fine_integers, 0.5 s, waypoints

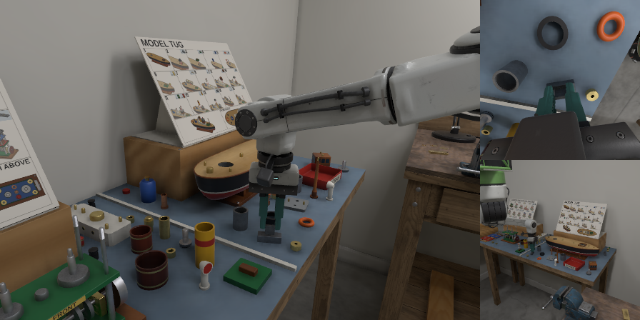R 854 125 42, 0 1 -100, -98 -22 0, 20. Base. Camera 737 707 376, 29 -90 -32, -95 -32 3
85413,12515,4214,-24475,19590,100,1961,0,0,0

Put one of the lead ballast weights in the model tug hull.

84525,11132,6430,-24853,19111,104,27,0,0,0
